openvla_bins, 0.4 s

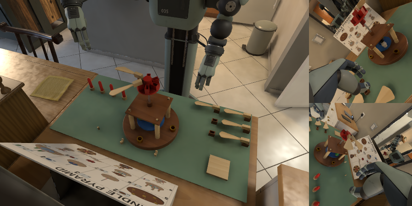R -240 -210 651, 2 66 75, 24 72 -65, 31, tips 13 18 105, 20 61 105, 5 61 105, -9 34 56. L 175 -72 701, 0 66 76, 39 -69 60, 21, tips 12 -22 104, 20 -56 105, 5 -56 105, -8 -34 55. Base. Camera 646, -2 -66 -75

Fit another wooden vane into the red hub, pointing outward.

129 128 128 128 128 128 98 128 128 128 128 128 128 128 128 128 128 128 128 180 170 166 128 128 123 67 128 128 128 128 128 128 128 127 128 128 128 128 128 128 128
